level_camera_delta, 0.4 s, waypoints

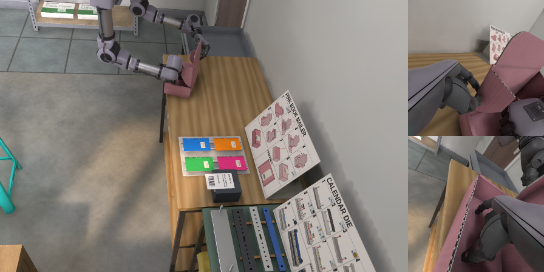R 22 1224 1500, 0 100 -2, 37 2 93, 57, tips 14 1 124, 26 103 123, 5 43 74, -11 40 66, -27 38 59. L 127 1112 1595, -25 57 -78, -95 0 30, 0, tips 14 -40 122, 22 -59 124, 5 -44 66, -12 -42 58, -27 -39 53. Base. Camera 2039, 10 73 67, 99 -14 0

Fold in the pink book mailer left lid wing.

R496508496498499502473t502511500i497466501m500500500r500500500l500500500 L496501500500500500500t503484494i498523489m500500499r500500499l500499499 B500500500
